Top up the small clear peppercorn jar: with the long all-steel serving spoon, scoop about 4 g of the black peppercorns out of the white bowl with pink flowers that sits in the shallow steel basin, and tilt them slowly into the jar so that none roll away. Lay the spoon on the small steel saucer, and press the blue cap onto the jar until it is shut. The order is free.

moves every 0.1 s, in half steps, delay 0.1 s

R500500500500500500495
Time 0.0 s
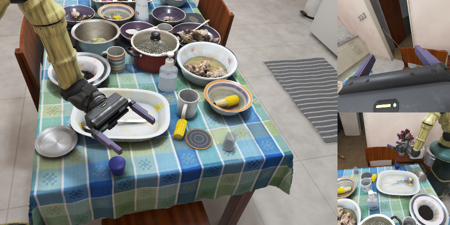C545 R493641368579507439438509422110e428561398

R507500503500498502500
R515502508501494504495
R533506517501488506500
R553510528502482510495
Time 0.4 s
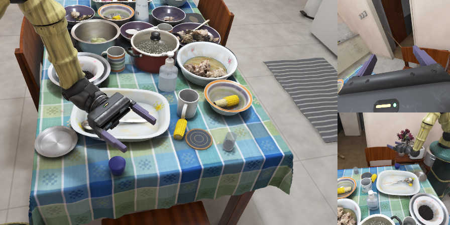C545 R496641369581508441441508420100e428561398

R569516538500478516500
R580522546501472518495
R587526549503468520500
R587532549503468520495
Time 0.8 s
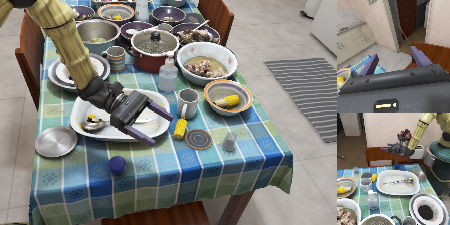C545 R512645378588519457456502410090e431562395

R587536549501468520500
R585540552501468520495
R583542552503468520500
R583544550503468520495
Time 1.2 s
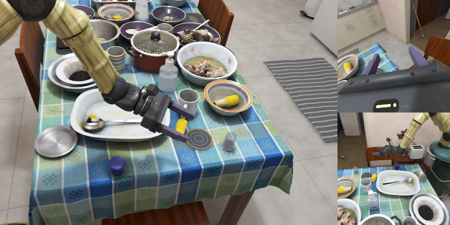C545 R531653388592533478477498403080e437566390

R580546548503470520500
R579548551503470520495
R577550551503468518500
R576552549503468518500
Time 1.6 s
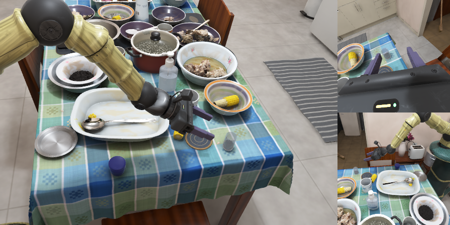C545 R549664399589546498500497400070e446576386

R571550542501472518500
R562546537502476516500
R545534529502482512500
R529522518501488508500
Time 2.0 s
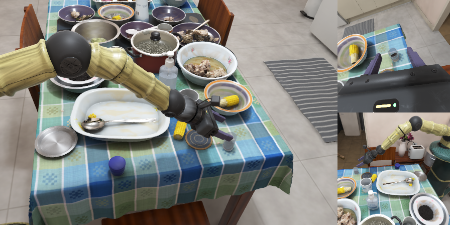C545 R563674407581557515519499402070e454593382

R514512514503492504500
hold
hold
R500498500
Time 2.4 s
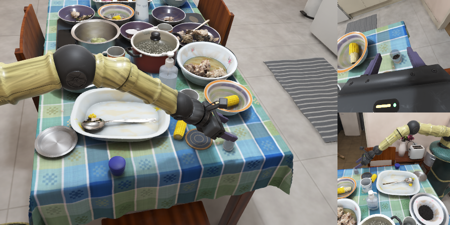C545 R566677410579559519523500403070e456600380

R500498500500500500497
R502504500
R504510501
R509520503498500498500
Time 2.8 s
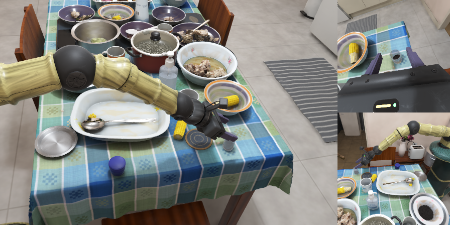C545 R566677410579559519523500403067e456601380

R513532504
R515540506
R517542505
R515534504
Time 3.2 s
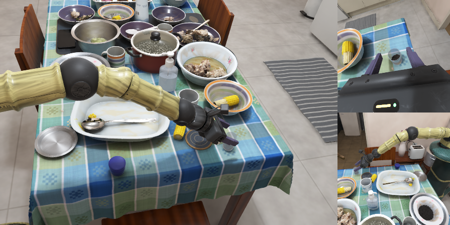C545 R570685411579559518523499403067e457610383

R511526504500498500500
R507518503
R504510501
R503504504
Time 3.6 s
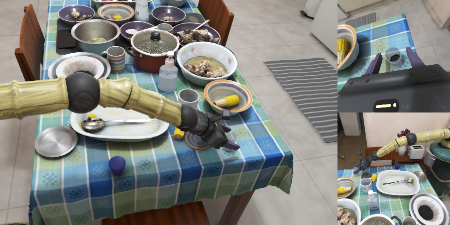C545 R572690411579559519524499403067e457621383

hold
hold
R500498498500500498464
hold
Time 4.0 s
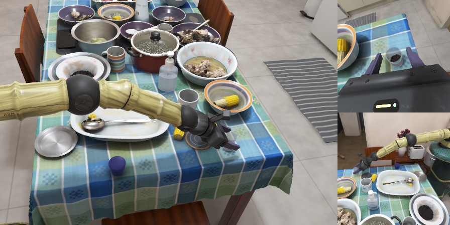C545 R572691412579559519524499403067e457623384

hold
hold
hold
hold
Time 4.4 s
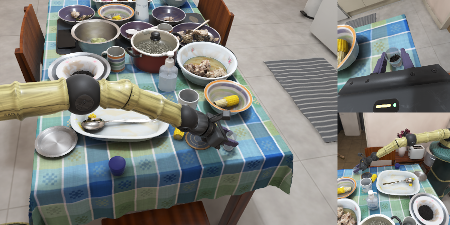C545 R572690411579558519524499403037e457623384

R496500501
hold
hold
R505500493
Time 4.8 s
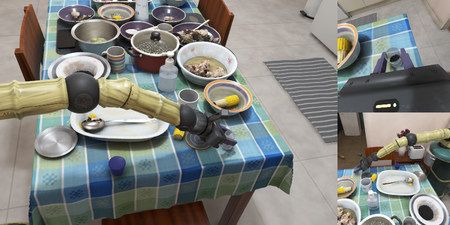C545 R571690413579558519524499403037e457622384

hold
hold
hold
R501500504
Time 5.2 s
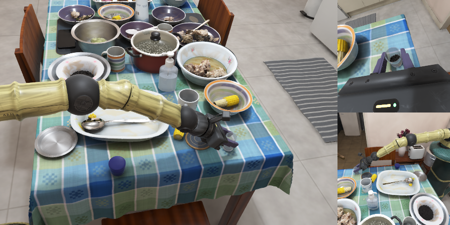C545 R572690411579558518523499403037e457623383

R499500506
hold
hold
R498492500
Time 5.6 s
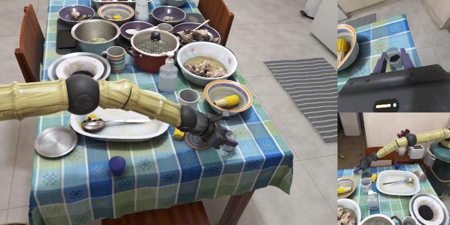C545 R572690411579558519524499403037e457623384

R495486497
R482476489500502500500
R463472483500506500500
R442476481498508502500
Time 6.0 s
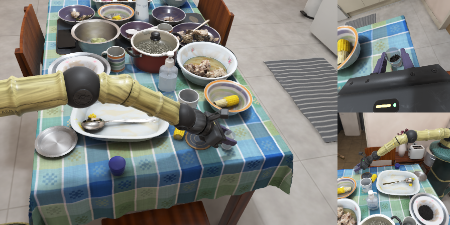C545 R569687410579558518523499403037e457616383

R426486477498508502500e499406466
R417492472500510500500e496416462
R410496469500512500500
R406500470500512502500
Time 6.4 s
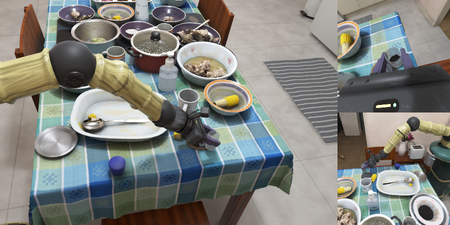C545 R553684405580558513516499401037e457595376

R408502468500514502500
R412504465500514500500
R416508468498514500500
R427514473498512500500
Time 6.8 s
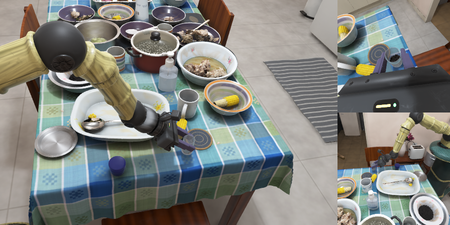C545 R532685399581558505507499400037e454583374

R440520479500508500500
R459522484
R476522490
R487516496500502500500
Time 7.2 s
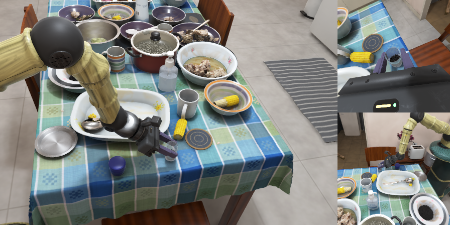C545 R521689395581558501502499400037e453581374

R496510499
hold
R502502498500500500527
hold
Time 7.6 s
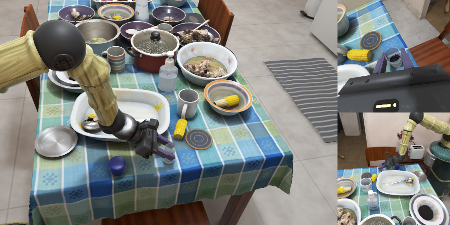C545 R520690395581558501502499400038e453583374

hold
hold
hold
hold
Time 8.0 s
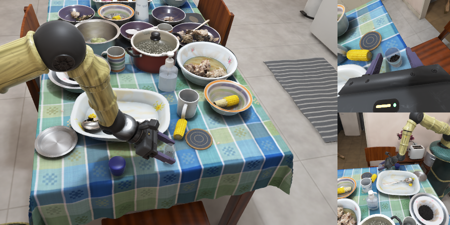C545 R520691394581558501502499400064e453583374

R496490501
R494480501500500500496
R490462502500502500500
R486448500500504500492
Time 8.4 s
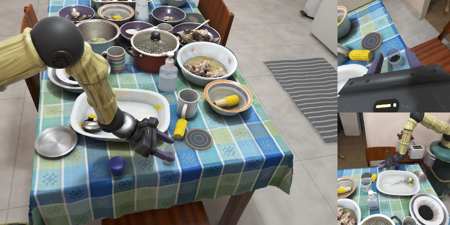C545 R519688395581558501501499400060e453581374

R480434503502510500500
R478426503504518499493
R475424506504526497500
R475432508505532495493
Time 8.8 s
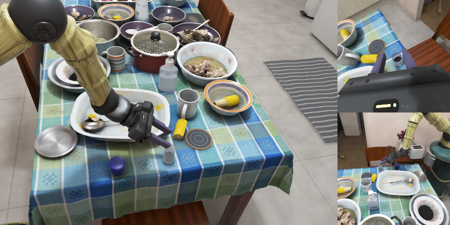C545 R515673395582558494491502400045e446569376

R475448510507534495500
R479466509508536497497
R481482509506538497500
R483494509506536497497
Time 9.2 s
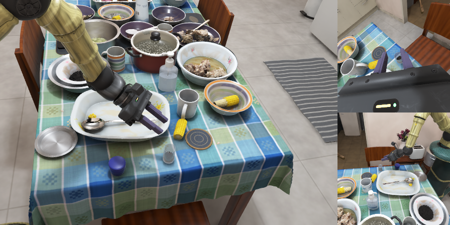C545 R510662397579555475466508406035e438562383

R483500509508536497500
R483500509507538495500
R483502511507538495500
R483504511508536497500e507524517
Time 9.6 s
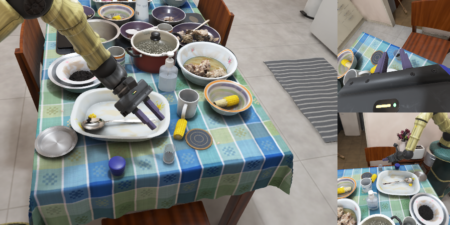C545 R506662399572555457441514420032e436565390

R483502509508536497500
R481502509508536497500
R482502513508536497500
R482502513508536499500
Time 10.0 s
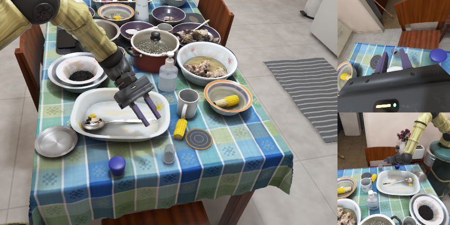C545 R503663402559556442422521440032e437570394

R481502511508536499500
R479504511508536497500
R480504513506536497500
R480504513506536499500
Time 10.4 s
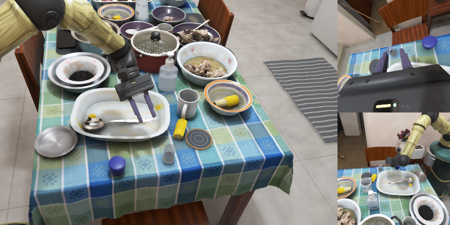C545 R498664404543559432410526465032e438575398

R482506513508536499500
R482506513508536499500
R480506513508536499500
R478506516508536499500
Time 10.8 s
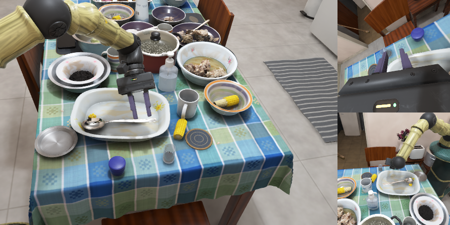C545 R494665407524563426404528493032e440582401

R480508515508536499500
R480508515508536501500e516536498
R480510517508536501500
R480510515508538501500
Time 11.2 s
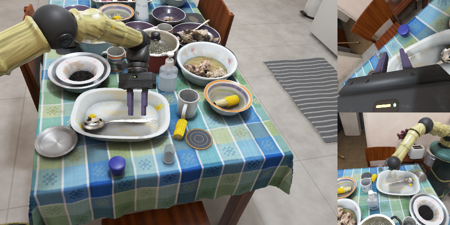C545 R490667411503568426406528521032e442589402

R479510519510536500500
R479510519510536500500
R478510518509536503500
R481512519509536503500
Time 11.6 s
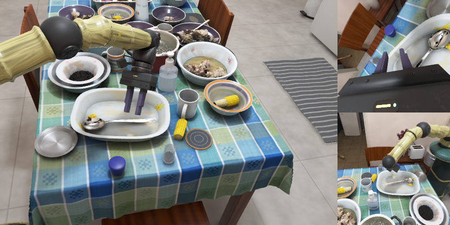C545 R485669415484573433416525548032e444596402

R481514521510536502500
R479514521511536504500
R481514521511536504500
R481516521511536504500
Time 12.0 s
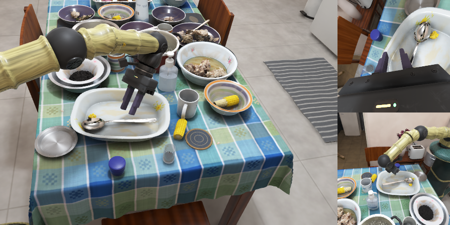C545 R481673420465577446432519571032e447602401

R479518521511536504500
R481518523511536504500
R482518525511534506500
R482518525511534506500
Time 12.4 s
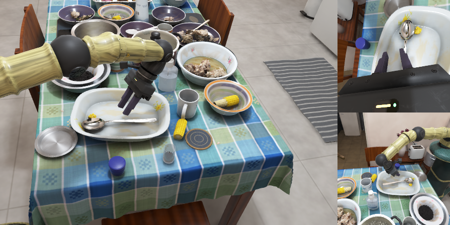C545 R477677425451579464454511588032e449605397

R483518523511530506500
R487514518509526505500
R490512514507520503500
R493506509504512501500
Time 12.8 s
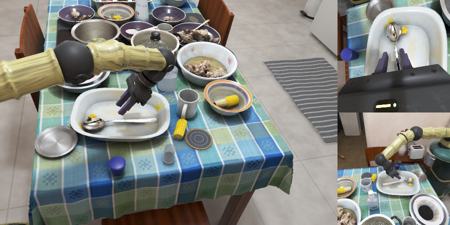C545 R473681429442579482473503596032e452606393

R497502505502506502500
hold
hold
hold
R498508498500500500497
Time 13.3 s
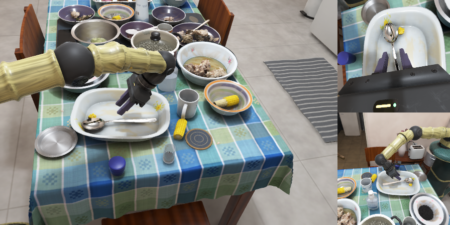C545 R473681430440579485478501597032e453606391

R498518498
R495530497500498498500
R493540495
R491544495500500498500
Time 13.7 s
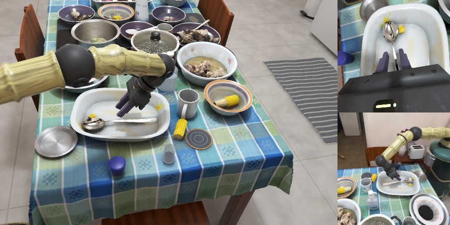C545 R472685430441579485477501597029e453608391

R493544495500500498500
R493536495
R494526499
R498514500
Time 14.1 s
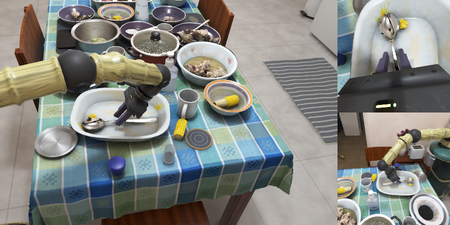C545 R470695429441580485476502597029e453612391

R500508500
hold
hold
R498500500500500500471
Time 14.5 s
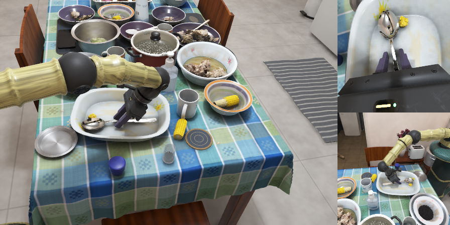C545 R470697429442580485476502597029e453613392

hold
hold
hold
hold
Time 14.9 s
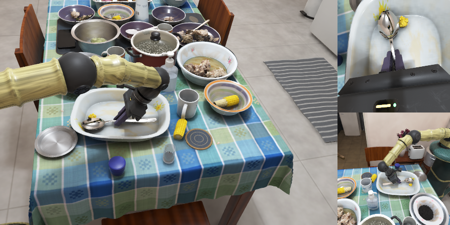C545 R470697429442580485476502597008e453613392

hold
R500492500
R500484500500500498500
R500470500
R498456500500502498500e504464485
R495446505500508498500e503452479
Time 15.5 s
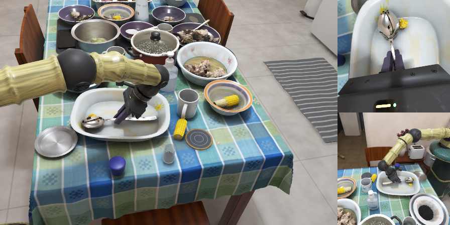C545 R470694429442580484476502597008e453609391

R491442509500516498500e499444482
R485448519501524496500
R481454523501530494500
R480458525501534494500
